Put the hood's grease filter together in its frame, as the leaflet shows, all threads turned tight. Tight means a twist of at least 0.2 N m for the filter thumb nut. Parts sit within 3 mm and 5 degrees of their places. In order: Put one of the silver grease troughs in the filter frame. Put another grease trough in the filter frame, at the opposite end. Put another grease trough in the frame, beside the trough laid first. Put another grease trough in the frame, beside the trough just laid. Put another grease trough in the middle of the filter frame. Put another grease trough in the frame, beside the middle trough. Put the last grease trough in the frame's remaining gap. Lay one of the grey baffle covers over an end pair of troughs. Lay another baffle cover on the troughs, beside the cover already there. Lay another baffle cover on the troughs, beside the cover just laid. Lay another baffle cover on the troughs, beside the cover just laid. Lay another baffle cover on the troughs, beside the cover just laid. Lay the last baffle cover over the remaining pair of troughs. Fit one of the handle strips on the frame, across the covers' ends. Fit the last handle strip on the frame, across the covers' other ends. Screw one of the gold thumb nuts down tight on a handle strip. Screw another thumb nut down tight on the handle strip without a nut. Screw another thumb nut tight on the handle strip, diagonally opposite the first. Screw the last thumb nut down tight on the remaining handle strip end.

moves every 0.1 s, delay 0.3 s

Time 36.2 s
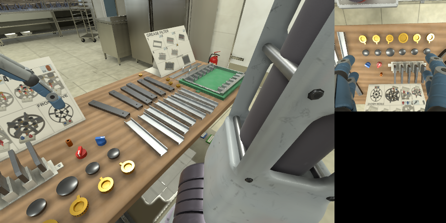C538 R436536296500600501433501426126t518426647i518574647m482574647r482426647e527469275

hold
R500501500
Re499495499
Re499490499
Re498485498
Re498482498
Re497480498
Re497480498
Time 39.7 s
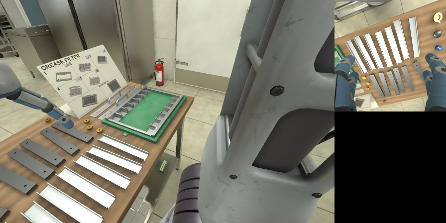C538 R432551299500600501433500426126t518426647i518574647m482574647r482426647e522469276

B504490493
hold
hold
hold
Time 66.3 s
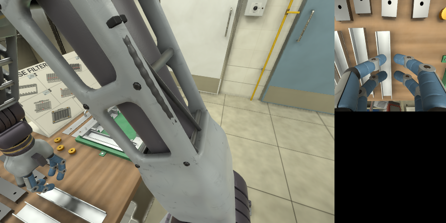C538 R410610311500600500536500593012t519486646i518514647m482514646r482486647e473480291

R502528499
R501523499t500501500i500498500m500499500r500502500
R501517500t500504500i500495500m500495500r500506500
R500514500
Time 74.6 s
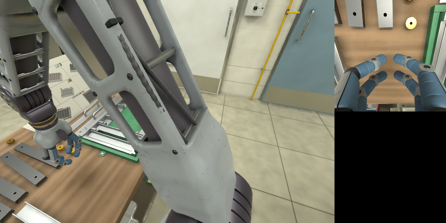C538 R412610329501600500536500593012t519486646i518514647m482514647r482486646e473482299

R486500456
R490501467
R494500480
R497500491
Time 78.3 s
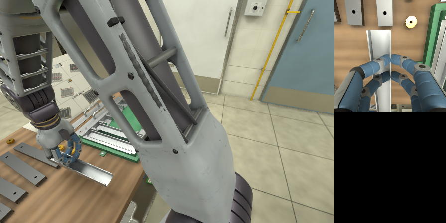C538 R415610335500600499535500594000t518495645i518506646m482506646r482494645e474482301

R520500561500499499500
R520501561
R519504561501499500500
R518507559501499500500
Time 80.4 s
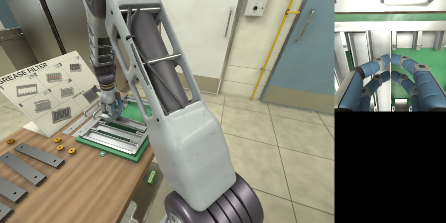C538 R435617397496600502534499594000t518495645i518507646m482506646r482494645e478495335

R501505500499500498500
R499508500499500497500t500530479
R499509500499500497500
R499510500499500498500
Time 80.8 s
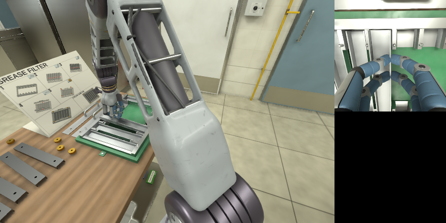C538 R435618397495600502534500594000t518495645i518506646m482506646r482494645e478496335

R499509500499500498500
R499508500
R499507500
R500504500500500499500
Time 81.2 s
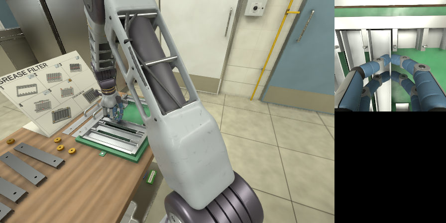C538 R435622397499600501534500594000t519495645i518507646m482506646r482494645e476498337

hold
hold
hold
Rt500516491i500474485m500474485r500525486
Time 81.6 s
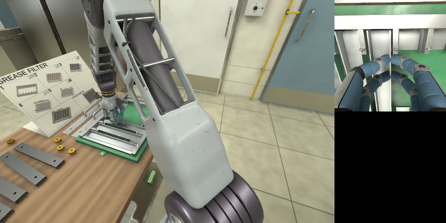C538 R435625397501600500534500594000t519495645i518506646m482506646r482494645e475500338

Rt500499500i500499500m500499500r500501500
Ri500501500m500501500r500499500
hold
Rt500500499i500500499m500500499
Ri500500499m500500499r500500499
Rt500496499i500504499m500504499r500496499
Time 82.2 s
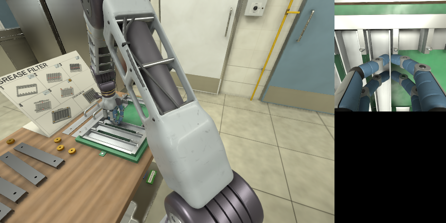C538 R435625397501600500534499594000t519492646i518509647m482508647r482492646e475500338

Rt500494500i500505500m500506500r500495500
Rt500495501r500495501
Rm500503501r500497501
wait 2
R500496500
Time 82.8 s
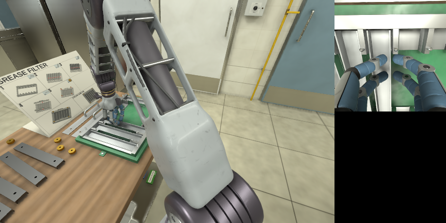C538 R435625397501600500534499594010t519487646i518513646m482513646r482487646e475500338

R500488500
R499476498
R497465493
R493464479
R487475460
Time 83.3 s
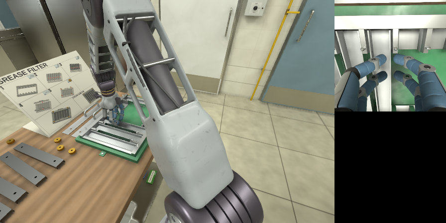C538 R435623397501600500534499594012t519486646i518514646m482514647r482486646e475499338

R483488445
R481496439
R481499439
R481501439
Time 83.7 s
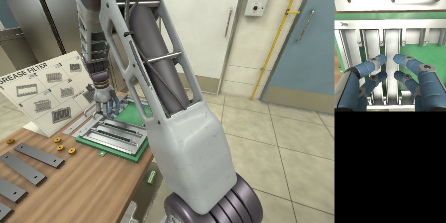C538 R432610388501600501534499594012t519486646i518514646m482514647r482486646e478491328

R481500439
R481500439
R481500439
R481500439
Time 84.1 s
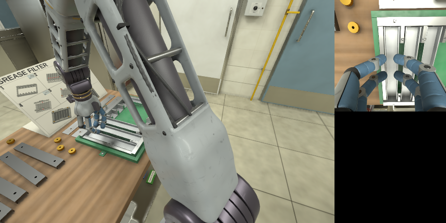C538 R424610364501600501534499594012t519486646i518514646m482514647r482486646e476485315

R481500439
R480500440499500501500
R481501439
R481501439
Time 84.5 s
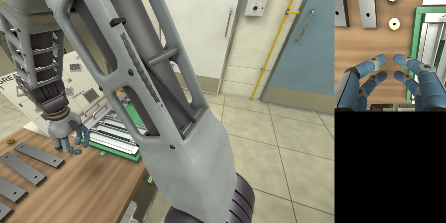C538 R416610339501600501534499594012t519486646i518514646m482514647r482486646e474482303

R481500439
R480500439
R481500441
R483501445
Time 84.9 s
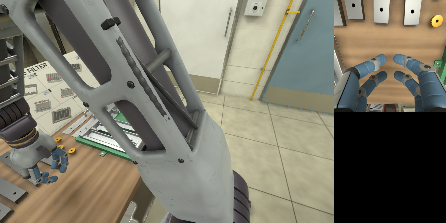C538 R408610314500600501534499594012t519486646i518514646m482514647r482486646e471481292

R486500455
R489501466
R493500479
hold
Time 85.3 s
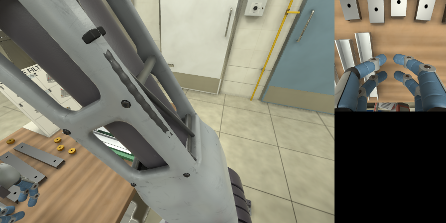C538 R400610290500600501534499594012t519486646i518514646m482514647r482486646e467482282

hold
hold
R500507500
R501515499
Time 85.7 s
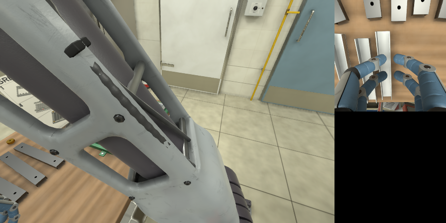C538 R397610280500600500534500594012t519486646i518514646m482514647r482486646e466483278

R502524499
R502528498
R501528499
R501523499t500501500i500499500m500498500r500501500
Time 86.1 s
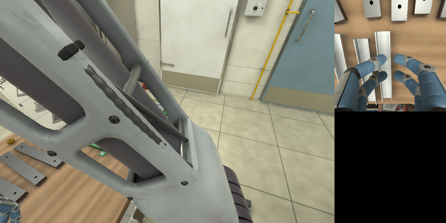C538 R397613280500600500534500594012t519486646i518514646m482514647r482486646e464484278

R501517500t500504500i500496500m500495500r500504500
R500513500
R500508500t500504500i500496500m500495500r500505500
Rt500504500i500496500m500495500r500505500
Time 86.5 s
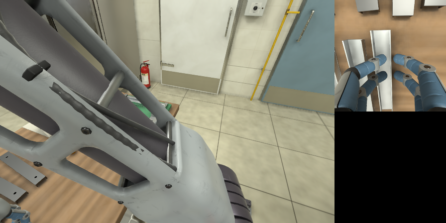C538 R398623280500600500534500594012t519486646i518514646m482514647r482486646e457488278

Rt500504500i500496500m500495500r500505500
Rt500504500i500496500m500500499r500505500
Rt500505497i500492496m500490495r500509496
Rt500518489i500474484m500471482r500527483
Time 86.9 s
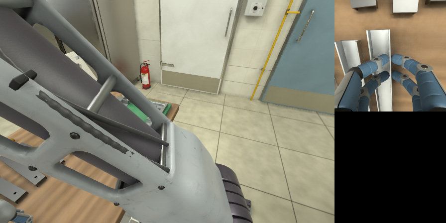C538 R398627280500600500534500594002t519491646i518509646m482509647r482491647e455490278

Rt500529480i500459468m500457467r500541467
R500496500t500531477i500457464m500455462r500544462
R500489500t500530478i500458465m500455463r500543463
R500477502i500458466m500456464
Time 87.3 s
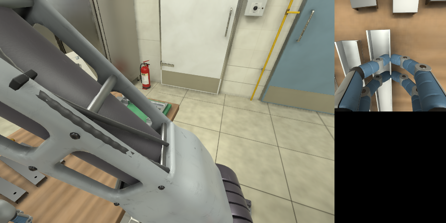C538 R398627280500600500534500594000t519494645i518507645m482507646r482494646e455490278

R501466504
R505463516
R511470535
R516481552
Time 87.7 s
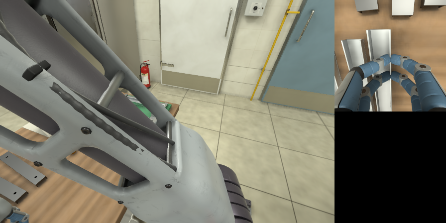C538 R398621280500600500534500594000t519495645i518507645m482506646r482494646e458488278

R519491559
R520498562
R520501563
R520500563
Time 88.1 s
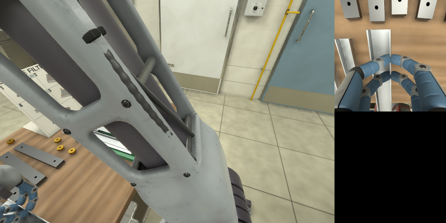C538 R403610295499600500534500594000t519495645i518507645m482506646r482494646e468482283

R520499562
R520500562
R519500562
R520500563
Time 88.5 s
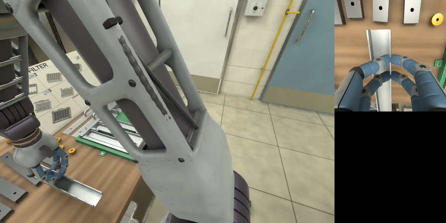C538 R411610321500600499534501594000t519495645i518507645m482506646r482494646e472481294

R520500563
R520500562
R519500562
R520500562
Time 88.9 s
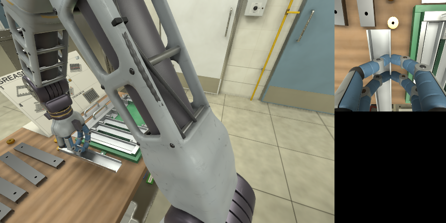C538 R420610346500600499534501594000t519495645i518507645m482506646r482494646e475482305

R520501563t499529480
R520501562
R519503562
R519507560
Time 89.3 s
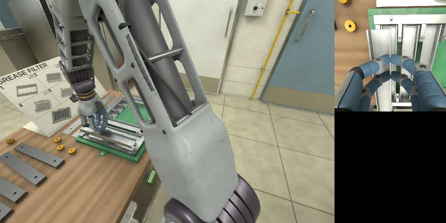C538 R428610371500600500534500594000t519495645i518507645m482506645r482494646e477486318

R518510556
R515511547
R511509534
R506505521
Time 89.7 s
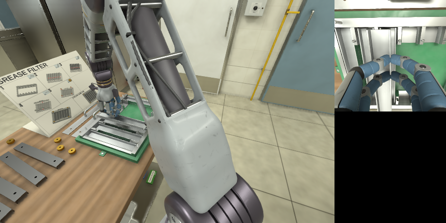C538 R436612396500600499534500594000t518495645i518507645m482506646r482494646e479493332

R503501509
hold
hold
hold
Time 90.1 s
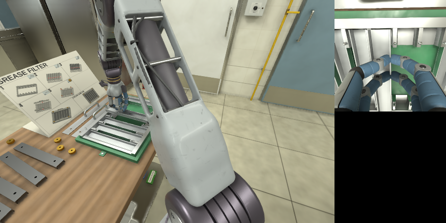C538 R440615409500600500534500594000t518495645i518507645m482506646r482494646e479500341

R499500500500501501500
R498500500500502502500
R498501500501501503500
R499502500
R501504499501499502500t500529480r500543462
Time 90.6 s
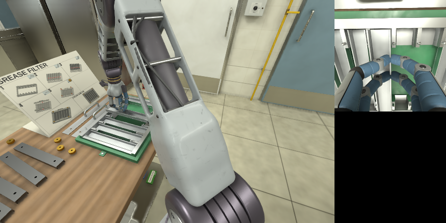C538 R440615409500600500534500594000t518495645i518507645m482506645r482494646e480500341

R501505499
R503504499500500501500
R503504499
R503505500499500499500
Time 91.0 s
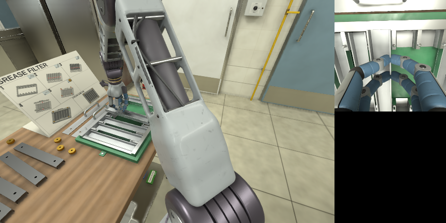C538 R440616409496600501535500594000t518495645i518507645m482506645r482494646e480500341

R500506500499500498500
R500508500499500497500
R499508500
R499510500499500498500
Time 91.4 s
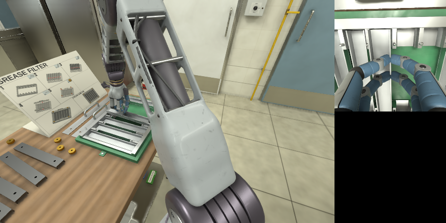C538 R440618408496600501534500594000t519495645i518507645m482506645r482494646e481500342

R499510500499500498500
R499509500
R500506500
R500503500500500499500
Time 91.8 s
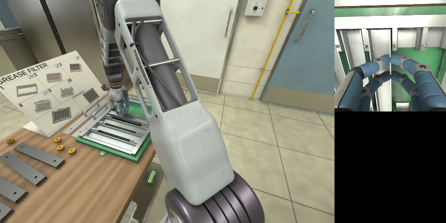C538 R440622409499600500535500594000t519495645i518507645m482506645r482494645e479502343

R500501500
hold
hold
R500500500t500523486i500465476m500465476r500536474
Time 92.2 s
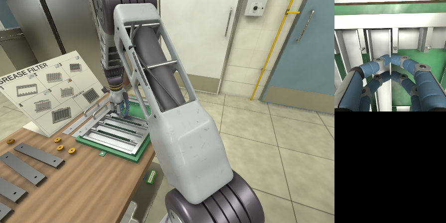C538 R440625409500600500535500594000t519495645i518507645m482506645r482494645e477504345

Rt500508496i500487494m500486494r500514493
Rt500499500i500499500m500499500r500501500
Ri500501500m500501500r500499500
Rt500500499
Rt500500499i500500499m500500499r500500499
Rt500498499i500502499m500502499r500499499
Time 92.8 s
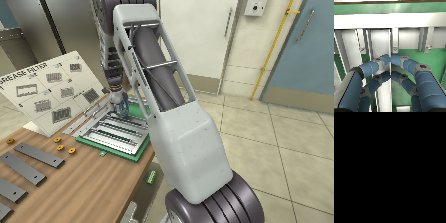C538 R440625409501600500535500594000t519493645i518507646m482507646r482493646e477504345

Ri500503499m500503499r500498499
Rt500498500
Rt500499500i500501500m500501500
Rt500498501i500501501m500502501r500497501
Ri500502501m500502501r500497501
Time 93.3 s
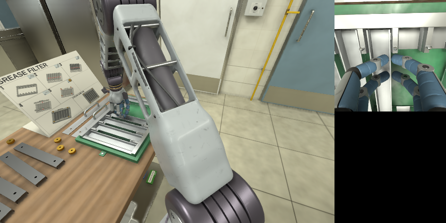C538 R440625409501600500535500594004t519490644i518511645m482510645r482491645e477504345

R500499500t500497502m500502501r500497501
R500492500i500502501
R500482499t500498501m500502500r500498500
R498469494
R495463486m500501500r500499500
R490470468
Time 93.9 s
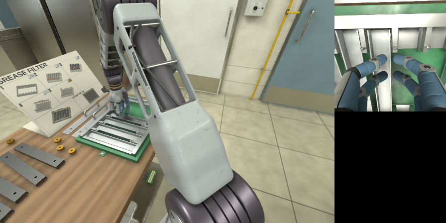C538 R440623409501600500535500594011t519487647i518513646m482513646r482487646e478504344

R485483451
R482493440
R482498438
R482500438
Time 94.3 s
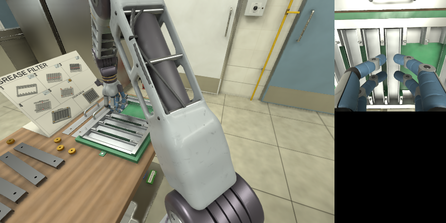C538 R437611400501600500535500594012t519486647i518514646m482514646r482486646e480496336

R482500438
R482500438
R482500438
R482499438
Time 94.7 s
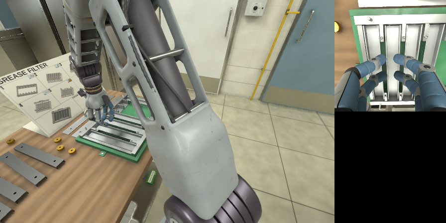C538 R430609375501600500535499594012t519486647i518514646m482514646r482486646e478488322

R481500438
R481500438
R481500439
R482499439
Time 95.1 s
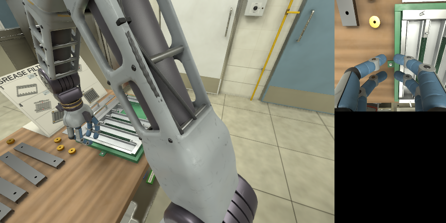C538 R422609350501600500534499594012t519486647i518514646m482514646r482486646e477483309

R482500438
R482500438
R482500439
R482500439
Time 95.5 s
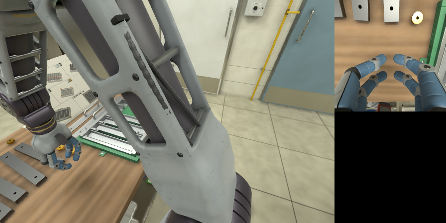C538 R414609324501600500534499594012t519486647i518514646m482514646r482486646e475481298

R482500438
R481500438
R481500439
R482500442
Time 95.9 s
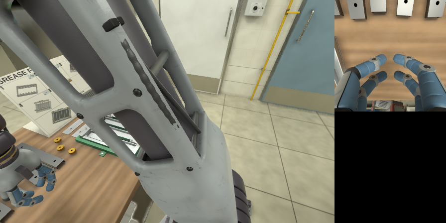C538 R407609299501600500534499594012t519486647i518514646m482514646r482486646e472480287

R485501448
R488500459
R491500472
R496500485
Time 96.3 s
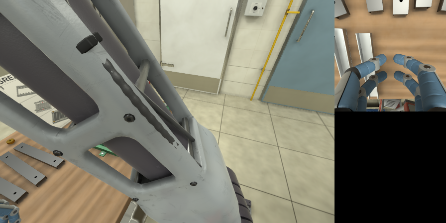C538 R399609275500600500534499594012t519486647i518514646m482514646r482486646e468482277

hold
hold
hold
R500507501
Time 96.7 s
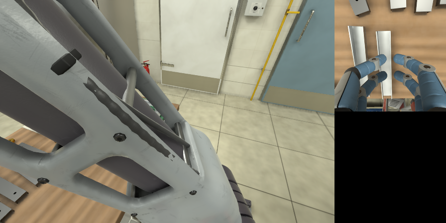C538 R396610265500600500535500594012t519486647i518514646m482514646r482486646e465483271

R501515501
R502525501
R502529501
R502529501
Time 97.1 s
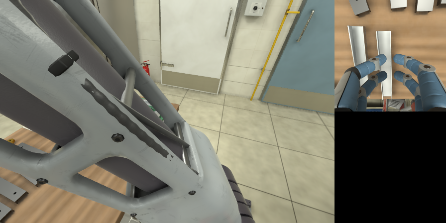C538 R396611265500600500535500594012t519486647i518514646m482514646r482486646e464484271

R501523500t500502500i500499500m500499500r500501500
R500517500t500505500i500496500m500496500r500504500
R500514500t500505500
R500508500t500505500i500495500m500495500r500504500
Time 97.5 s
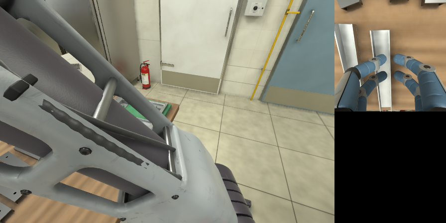C538 R397622265501600500534500594012t519486647i518514646m482514646r482486646e458488271

R500504500t500505500i500495500m500495500r500504500
Rt500499500i500495500m500495500r500504500
Rt500499500i500499500m500495500r500504500
Rt500501499i500499499m500499499
